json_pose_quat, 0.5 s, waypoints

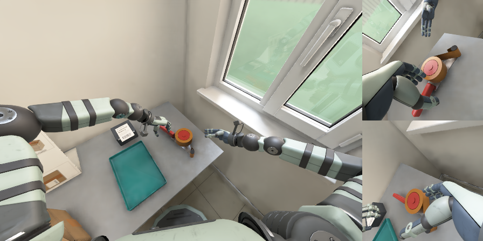R 463 -185 165, 23 96 -16, 72 -28 -63, 81, tips 12 -10 103, 18 89 104, 4 90 105, -11 90 102. L 504 36 157, -9 -1 -100, -40 92 2, 48, tips 13 -9 105, 17 -70 106, 3 -70 105, -11 -70 102. Base. Head -7 49. Camera 131 -11 674, 65 -8 -76, -13 -99 0
{"right": {"position": [0.463, -0.185, 0.165], "rotation": [0.551, -0.722, -0.241, -0.341], "gripper": 0.081, "thumb": [0.012, -0.010, 0.103], "index": [0.018, 0.089, 0.104], "middle": [0.004, 0.090, 0.105], "ring": [-0.011, 0.090, 0.102]}, "left": {"position": [0.504, 0.036, 0.157], "rotation": [0.044, 0.202, -0.978, -0.001], "gripper": 0.048, "thumb": [0.013, -0.009, 0.105], "index": [0.017, -0.070, 0.106], "middle": [0.003, -0.070, 0.105], "ring": [-0.011, -0.070, 0.102]}, "base": [0.000, 0.000, 0.000], "head": [-0.128, 0.855]}

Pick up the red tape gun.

{"right": {"position": [0.465, -0.186, 0.165], "rotation": [0.553, -0.724, -0.230, -0.342], "thumb": [0.013, -0.010, 0.103]}, "left": {"position": [0.614, 0.025, 0.073], "rotation": [0.002, 0.291, -0.957, -0.006], "gripper": 0.049}, "head": [-0.130, 0.855]}
